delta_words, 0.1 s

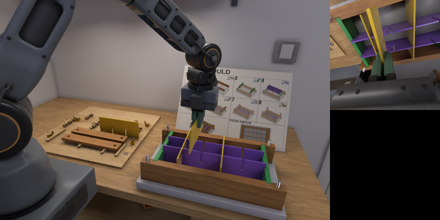R 99 284 585, 0 100 0, 94 0 -35, 3. Base. Camera 463, 0 39 92, 100 -1 0

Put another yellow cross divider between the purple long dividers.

R right 18 down 8 near 11 ccw 3 close 3 B500500500
